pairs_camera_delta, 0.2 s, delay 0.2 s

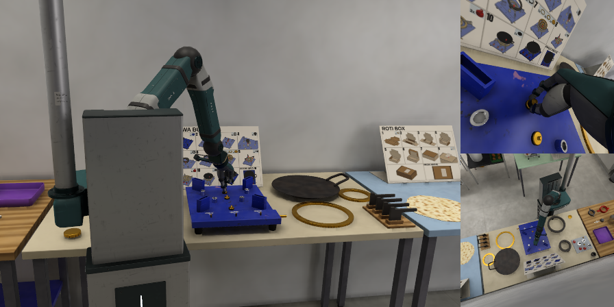R -23 147 1693, -3 97 26, 54 -20 81, 0, tips 9 36 125, 23 55 125, 6 45 71. Base. Camera 1464, 3 -97 -26

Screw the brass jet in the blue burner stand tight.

position x=+0 y=+0 z=+0 rotation rx=-0.1 ry=+0.0 rz=+0.0 thumb thumb_x=+12 thumb_y=+15 thumb_z=-6 index index_x=-5 index_y=-13 index_z=-6 middle middle_x=+0 middle_y=+0 middle_z=-1 | base forward=+0 left=+0 turn_left=+0.0
